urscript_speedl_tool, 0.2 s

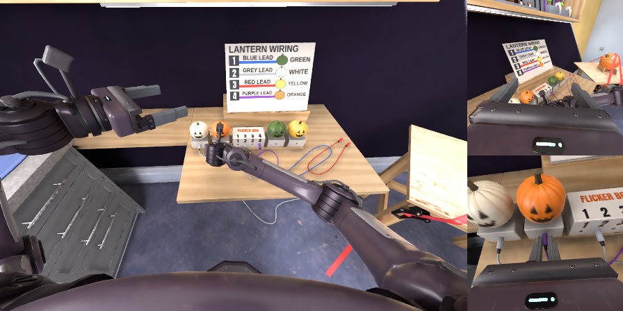R -57 517 489, -2 64 77, 100 0 2, 11. L -151 190 325, 70 19 69, 70 3 -72, 110. Base. Camera 567, 0 76 65, 100 0 0

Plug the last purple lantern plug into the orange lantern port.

speedl(in_tool([-0.001, 0.001, -0.002, 0.00, 0.00, 0.00]), a=5) # right
rq_move(196) # right
speedl(in_tool([0.000, 0.000, 0.000, 0.00, 0.00, 0.00]), a=5) # left
rq_move(0) # left
set_base([0.000, 0.000, 0.00])
